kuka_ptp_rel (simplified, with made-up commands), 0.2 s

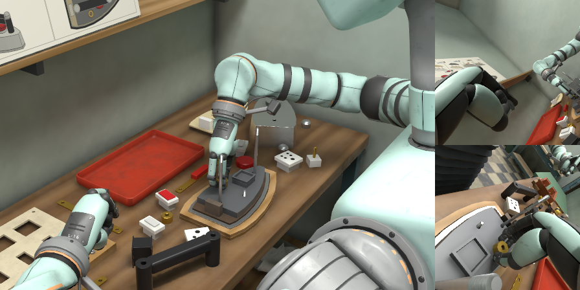R joints 55 58 -35 98 -108 99 89, 483 -189 48, 0 0 -100, -23 97 0, 17, tips 12 23 104, 20 53 105, 5 53 106. L joints 33 79 -35 125 13 24 47, 451 131 166, 34 -78 -53, -20 49 -85, 0, tips 18 -37 67, 15 -39 104, 5 -37 62. Torso joints 173. Base. Camera -43 596 650, 50 -72 -49, -82 -58 3

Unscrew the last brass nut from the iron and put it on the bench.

R: PTP_REL {A1 2.95, A2 -0.23, A3 -3.11, A4 -2.71, A5 1.43, A6 3.36, A7 -8.08}
R: GRIP(1.8)
R: SET_thumb({thumb_x 1.1, thumb_y 3.8, thumb_z -1.7})
R: SET_index({index_x -0.9, index_y -1.0, index_z -0.8})
R: SET_middle({middle_x 0.0, middle_y -1.3, middle_z -1.9})
